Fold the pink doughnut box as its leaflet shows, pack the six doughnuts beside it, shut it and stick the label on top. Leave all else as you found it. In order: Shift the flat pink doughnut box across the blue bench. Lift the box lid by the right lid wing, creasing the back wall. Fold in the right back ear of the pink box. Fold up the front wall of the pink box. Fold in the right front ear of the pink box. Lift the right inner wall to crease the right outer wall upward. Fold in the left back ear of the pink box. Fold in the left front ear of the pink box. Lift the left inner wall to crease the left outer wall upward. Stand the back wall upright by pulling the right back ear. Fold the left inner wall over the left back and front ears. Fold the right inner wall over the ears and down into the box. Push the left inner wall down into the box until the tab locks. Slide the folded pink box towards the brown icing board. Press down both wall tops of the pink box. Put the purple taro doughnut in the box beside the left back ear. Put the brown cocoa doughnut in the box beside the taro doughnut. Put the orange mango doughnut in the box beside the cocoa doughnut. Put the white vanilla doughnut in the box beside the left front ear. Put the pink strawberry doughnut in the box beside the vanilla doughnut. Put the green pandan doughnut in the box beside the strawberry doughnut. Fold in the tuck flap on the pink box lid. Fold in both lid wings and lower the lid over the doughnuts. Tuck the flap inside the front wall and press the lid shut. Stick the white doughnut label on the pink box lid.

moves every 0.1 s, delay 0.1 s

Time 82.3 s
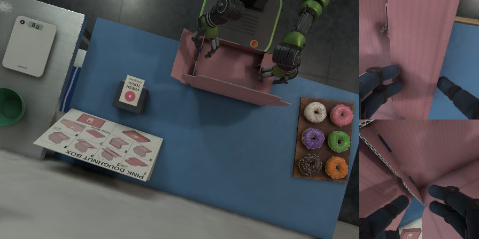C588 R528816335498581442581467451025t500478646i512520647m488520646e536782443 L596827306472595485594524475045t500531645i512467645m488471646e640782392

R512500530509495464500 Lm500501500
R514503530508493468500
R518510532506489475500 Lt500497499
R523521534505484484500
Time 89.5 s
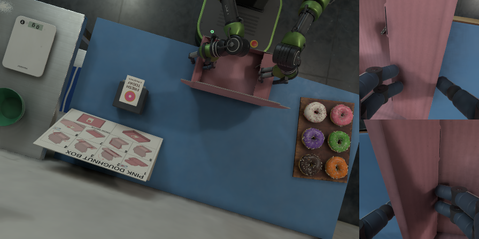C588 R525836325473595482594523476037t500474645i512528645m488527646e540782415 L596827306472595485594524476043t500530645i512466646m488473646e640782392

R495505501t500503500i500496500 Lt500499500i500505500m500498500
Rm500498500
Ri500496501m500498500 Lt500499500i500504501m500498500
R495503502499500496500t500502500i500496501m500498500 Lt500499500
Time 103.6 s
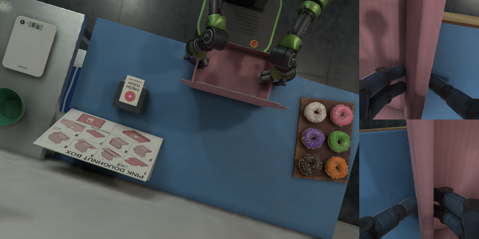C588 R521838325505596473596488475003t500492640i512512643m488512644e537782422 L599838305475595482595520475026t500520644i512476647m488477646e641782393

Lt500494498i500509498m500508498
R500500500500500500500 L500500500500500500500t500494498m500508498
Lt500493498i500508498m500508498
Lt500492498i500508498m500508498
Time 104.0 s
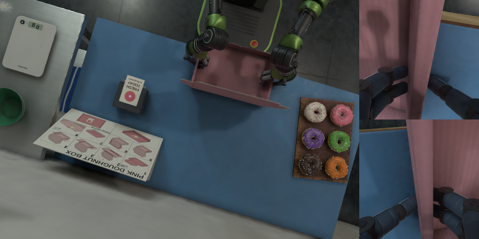C588 R521838325505596473596488475003t500492641i512512644m488512644e537782422 L599838305475595482595520475022t500518643i512479646m488480646e641783394

Li500509498m500508498
Lt500490497i500509497m500509498
Lt500489496i500510496m500510497
R501505502 L501499502501500504500t500487496i500511497m500510497
R501511504501500500500t500518490i500484493m500482492 L503498502502500509500t500487495i500511496m500511496
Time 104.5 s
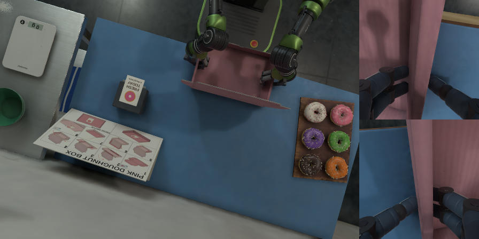C588 R522838325505596473596488475003t500492641i512512644m488513645e537782422 L599838305475595482595520476021t500518644i512480646m488481646e641783394

R502512504 L504499502504500515500t500486495i500512496
L503500502505500518500t500486495i500512496m500512496
L503500501506500520500t500486495i500513495m500513495
R501511504 L502500500506500521500t500485495i500514495m500514495
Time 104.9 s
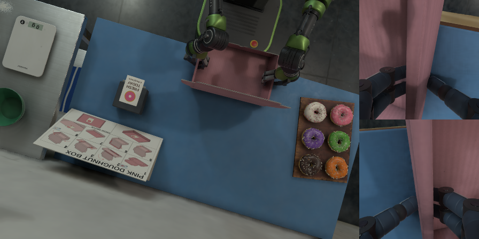C588 R522838325505596472596488475003t500492640i512512644m488513644e537782422 L600838305465592484592531476019t500517643i512481646m488481646e642782396

L501499500504500517500t500485494m500515494
Lt500484494m500516494
L499499501501500505500i500515494m500517493
Lt500484493i500516493m500519492
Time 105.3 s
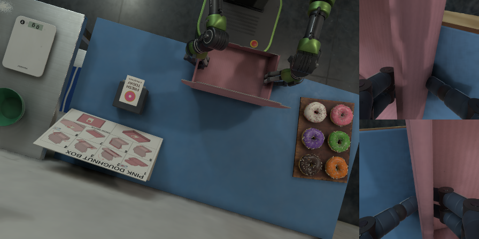C588 R522838325505596472596488475003t500492640i512512643m488513644e537782422 L601838305446584489583551478019t500516643i512481647m488480647e643783397

hold
Lt500483493i500518492m500520491
hold
Lt500482493i500519492m500522491
hold
Lt500480492i500520491m500523490
hold
Lt500479491i500521491m500524489
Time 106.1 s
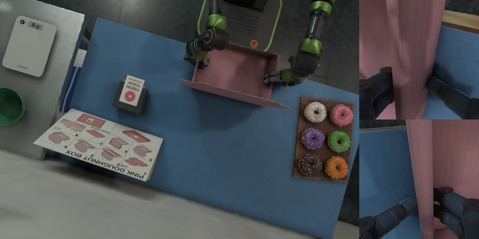C588 R522838325505596472596488475003t500492640i512512643m488513644e537782422 L601838305445582489582553478018t500516642i512481647m488480647e643783397

hold
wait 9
Lt500480492i500522490m500525488
hold
hold
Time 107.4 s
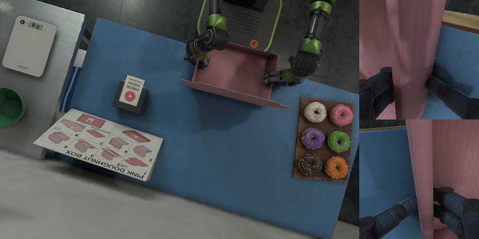C588 R522838325505596472596488475003t500492640i512512643m488513644e537782422 L601838305445582489582553478018t500516642i512481647m488480647e643783397

hold
L498500501499500495500
L497500501497500489500
L497501502496500484500
L497501502495500483500
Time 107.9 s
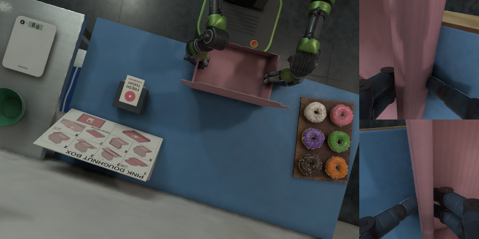C588 R522838325505596472596488475003t500492640i512512643m488513644e537782422 L601838305449585488585548478018t500516643i512482646m488481646e643783397

L497501502495500483500
L498502501495500482500t500477490i500519492m500522490
L499504501495500482500
L499505501495500482500t500476489m500519492
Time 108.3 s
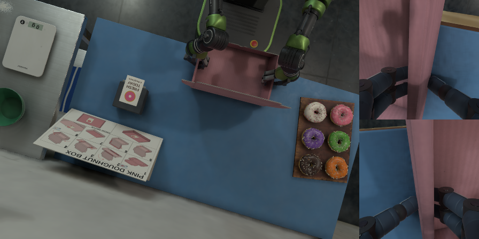C588 R522838325505596472596488475003t500493640i512512643m488513644e537782422 L600838305467593483593529476017t500518644i512483645m488484645e642783395

L500507501496500483500
L500509501496500484500
Lt500475488i500516495m500517494
L502509500499501493500t500474487i500518495
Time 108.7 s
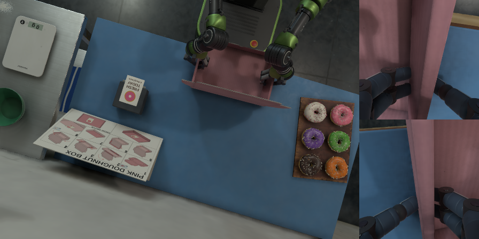C588 R522838325505596472596488475003t500493640i512512643m488513644e537782422 L599838305485596478596510475017t500519645i512484643m488485643e640782393

L503509500
hold
hold
L502506501t500486494i500509498m500508498
L501503501t500501500i500501500m500501500
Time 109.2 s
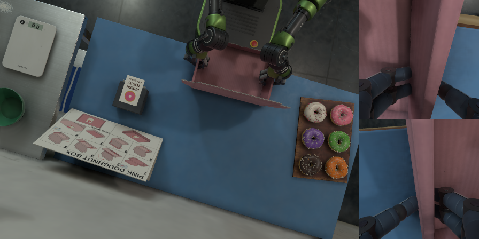C588 R522838325505596472596488475003t500493640i512512643m488513644e537782422 L599838305488597477597506475017t500519645i512484643m488486643e639782392

Lt500501500i500499500m500499500
L501503501500500497500t500501500
L500502501498500493500
L499501501496500488500
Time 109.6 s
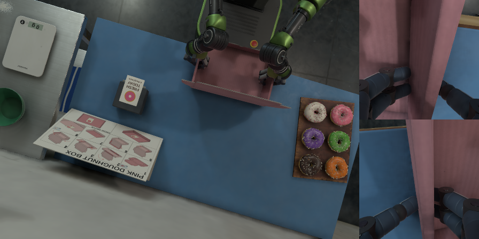C588 R522838325505596472596488475003t500493640i512512643m488513644e537782422 L599838306490597478597504475022t500522645i512482643m488484643e639782392

L499500501495500484500t500499500
L498500501495500482500
L499499501496500482500
L499499501496500483500t500498499i500502500
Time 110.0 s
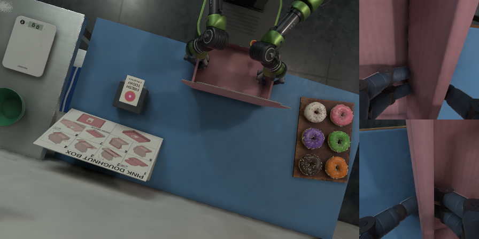C588 R522838325505596472596488475003t500493640i512512643m488513644e537782422 L599838306504596473596489475022t500522645i512481643m488484643e636782390

L499500501497500488500
Li500503500
Lm500502500
Lt500495499i500498503m500497503
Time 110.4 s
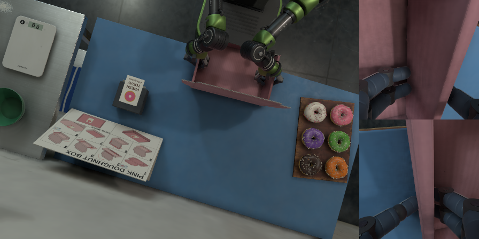C588 R522838325505596472596488475003t500493640i512512643m488513644e537782422 L598837306519593470593473476023t500523645i512481643m488484643e633781387

L502501500t500484494i500506500m500504500
Lt500475489i500514496m500513496
Lt500473487i500518494m500518493
Lt500473487i500519493m500520492
L501501500
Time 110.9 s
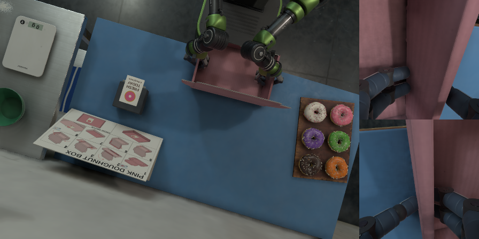C588 R522838325505596472596488475003t500493640i512512643m488513644e537782422 L599837306519594470593473476020t500519644i512481644m488483645e633781387

Lt500475488i500517494
Lt500477489i500515495
Lm500514494
L497499501501500505500m500512494
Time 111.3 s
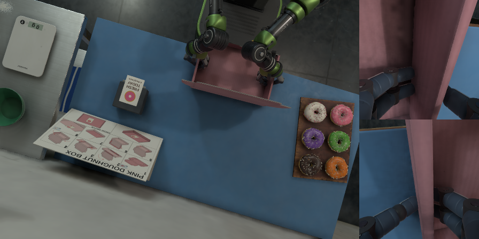C588 R522838325505596472596488475003t500492640i512512643m488513644e537782422 L600838305519593470593473476010t500515643i512486643m488489643e633781387

L498499501503500510500t500477489i500514494m500514494
L499499501504500515500t500478490
L499499501504501517500i500512495
L499500501505501518500t500481491i500509496m500510495
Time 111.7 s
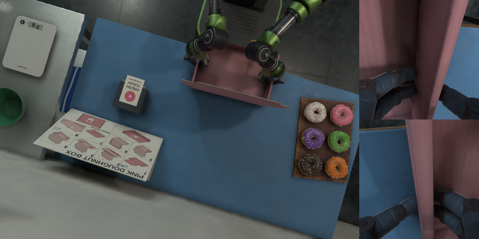C588 R522838325505596472596488475003t500492640i512512643m488513644e537782422 L600838305511595472595482476004t500513642i512491643m488492643e635782389

L499500501505500519500t500483493i500508497
L499500501506500520500t500484494i500507497m500509496
L499500500506500521500t500486495i500506497
L499501501506500522500t500487495
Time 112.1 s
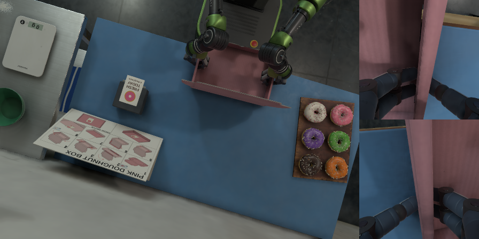C588 R522838325505596472596488475003t500492640i512512643m488513644e537782422 L601837305491597477597503475004t500512642i512491643m488491643e639782392

L499501501506500522500t500489496i500505497m500509495
L499502501506500523500t500490497i500504498
L498502501506501523500t500491498m500509495
L498502501506500523500t500492498
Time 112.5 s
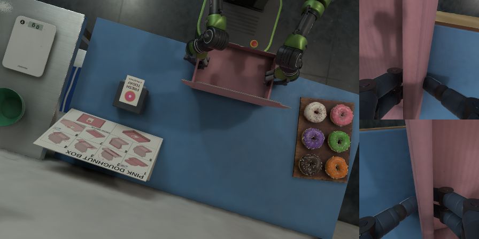C588 R522838325505596472596488475003t500492640i512512643m488513644e537782422 L601837305467593484593528476004t500511642i512490643m488490644e642783395

L498502501506500521500t500489497i500507497m500513493
L497501501504500515500t500484493i500512494m500518490
Li500513493m500520489
Lt500484494
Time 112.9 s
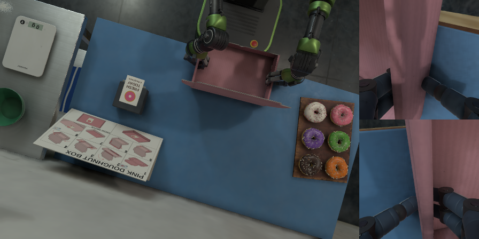C588 R522838325505596472596488475003t500492640i512512643m488513644e537782422 L602837305448585489585549478005t500511642i512490644m488488645e643783397

Lm500521488
hold
Lt500485495
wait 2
L494501502499500497500m500522487
L494502502497500491500
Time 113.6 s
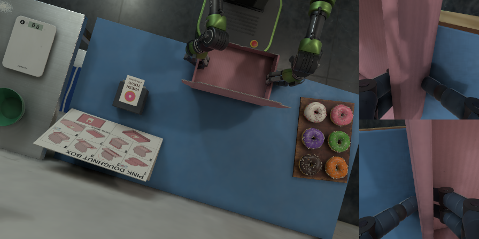C588 R522838325505596472596488475003t500492640i512512643m488513644e537782422 L602837305446583489583551478005t500511642i512490644m488488645e643783397

L493502502496500486500
L493503502496500484500
L493504502495500483500t500486496i500514493m500522487
L494505502495500483500
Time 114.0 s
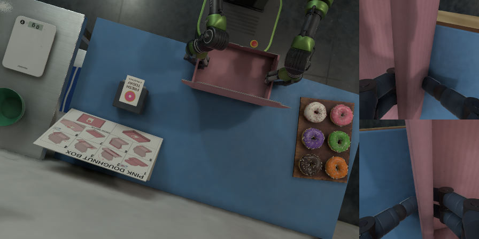C588 R522838325505596472596488475003t500492640i512512643m488513644e537782422 L601837305461591485590535476004t500511642i512490643m488489644e643783396

L494505502495500483500
L494507502496500483500
L495509502496500484500
L495511501496500486500t500479488i500510496m500512495
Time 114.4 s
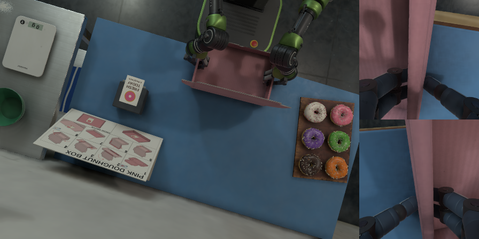C588 R522838325505596472596488475003t500492640i512512643m488513644e537782422 L601837305478595480595517475004t500512643i512491643m488491643e641782394

L496511501498500490500
hold
hold
hold
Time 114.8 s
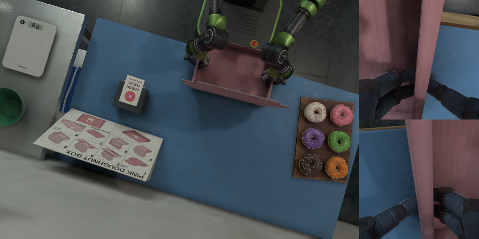C588 R522838325505596472596488475003t500492640i512512643m488513644e537782422 L601838305491597477597503475003t500511642i512491642m488491643e639782392

hold
hold
R501508504502500501500 L497507501501500503500
R501505502503500503500 L497504500502500506500
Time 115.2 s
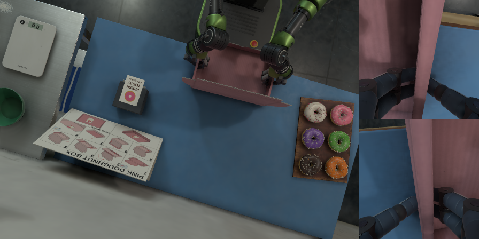C588 R522838325505596472596488475003t500492640i512512643m488513644e537782422 L601838305491597477597503475003t500511642i512491642m488491643e639782392

R499505495 L495504491
R496505487 L491504482502501503500
R493505479501501501500 L488504473
R492506474 L487505470500502501500
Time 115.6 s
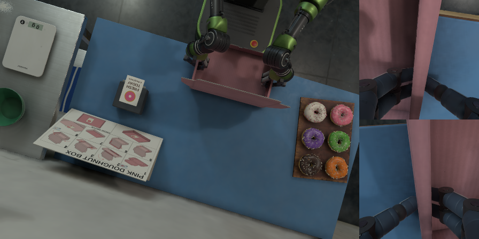C588 R521838323502597474596491475003t500492641i512512643m488512644e537782420 L600838302486597478597508475003t500511641i512491643m488490643e639782391

R492506473500502500500 L487505469500502501500
R492506473 L488505469
R493506473500502500500 L488504469500502500500
R493505475 L488504470
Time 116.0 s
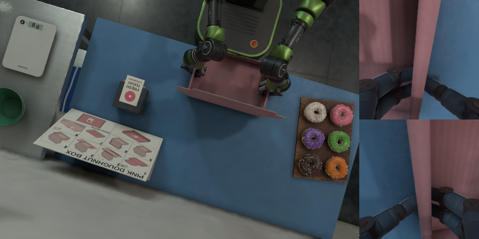C588 R518838315501597474596492473003t500492641i512512643m488512644e537781412 L596838292485597479596509473003t500511641i512491643m488490643e634781383

R495505482 L491504479
hold
R500506496
Rm500484493 L498504499
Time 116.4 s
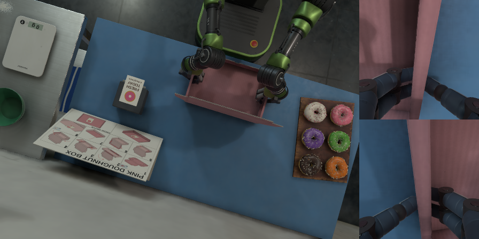C588 R516838309501597474596492472003t500492641i512512643m488512644e536780405 L594838286485597479596508472003t500511641i512491643m488490643e630779376

hold
hold
B501504500
B505516500
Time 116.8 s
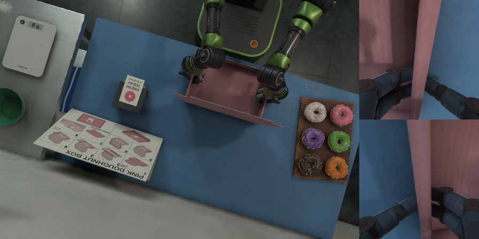C588 R516838309501597474596492472003t500492641i512512643m488512644e536780405 L594838286485597479596508472003t500511641i512491643m488490643e630779376

B510532499
R506505497501500500500 B513543499
Lt500481491i500512495m500514494 B513545499
B511538499
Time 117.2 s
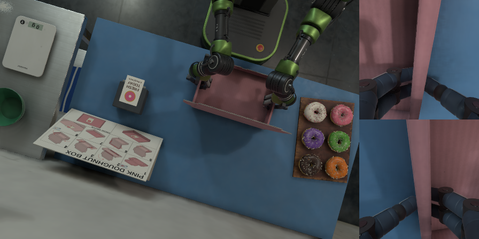C588 R527838302501597474596492472003t500492641i512512643m488512644e546779398 L605838278485597478596508472003t500510641i512490643m488490644e640779369

B506523499
hold
hold
hold
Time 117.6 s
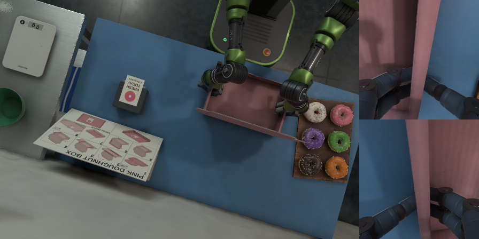C588 R536838296500597474596492472003t500491641i512511643m488511644e556779392 L614838272484596479596509472003t500510642i512490643m488490644e649779363

hold
hold
hold
Rt500520489i500486494m500485494
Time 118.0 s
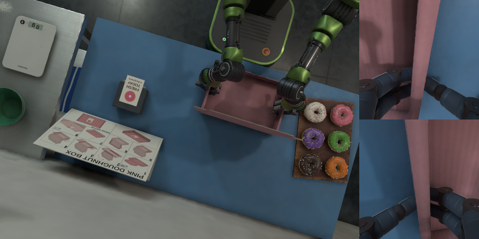C588 R534838297500597474595492471003t500491641i512511643m488511644e555779393 L612838273485597479596508472003t500510642i512490643m488490644e649779364

hold
hold
R500500500500500500500 L500500500
hold
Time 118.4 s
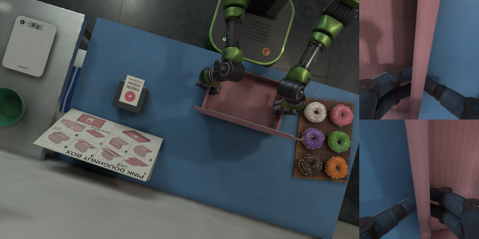C588 R534838297501597474595492471003t500491641i512511643m488512644e555779393 L612838273485597479596508472003t500510642i512490643m488490644e649779364

hold
hold
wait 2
R500499501 L500499501
hold
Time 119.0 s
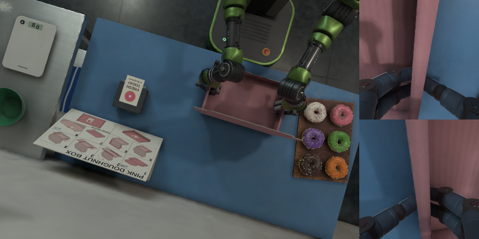C588 R534838297501597474596492472003t500491641i512512644m488512645e555780393 L612837273485597479596509472003t500510642i512490643m488489644e649779364

Lt500480489i500515493m500517492
hold
Rt500512494i500491496m500490496 Lt500487495i500509497m500511496
Rt500502499i500498499m500498499 Lt500498499i500502499m500502499
Rt500499500i500501500m500501500 Lt500501500i500499500m500499500
Rt500498500i500502500m500502500 Lt500502500i500498500m500498500
Rt500497500i500503500m500503500 Lt500503500i500497500m500497500
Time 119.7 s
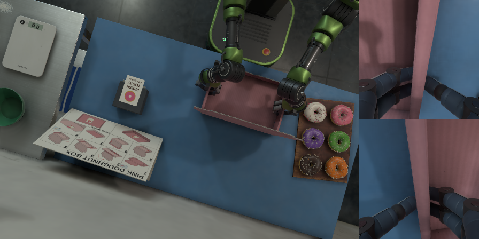C588 R534838297501597474595492472005t500490641i512513644m488513645e555780393 L612837273485597479596509472005t500512643i512489644m488489644e649779364

Rt500494500i500505500m500506500 Lt500506500i500494500m500494500
Rt500491503i500507502m500507501 Lt500509502i500492502m500492502
Rt500491503 Li500492502m500493502
Rt500493503i500504502m500504501 Lt500505502m500495502
